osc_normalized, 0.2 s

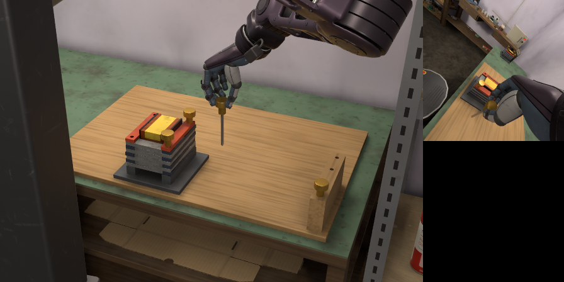R 337 -212 213, -1 -1 -100, 27 96 -1, 17, tips 13 24 104, 18 52 105, 3 55 105, -11 48 102, -23 49 91. Base. Camera -607 -414 700, 84 19 -51, 23 -97 1

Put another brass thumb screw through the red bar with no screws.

[0.029, 0.309, 0.095, 0.009, 0.001, 0.166, 0.95, 0.000, 0.000, 0.000, 0.000, 0.000, 0.000, 0.000, 0.000, 0.000, 0.000, 0.000, 0.000, 0.000, 0.000, 0.000, 0.000, 0.000, 0.000]
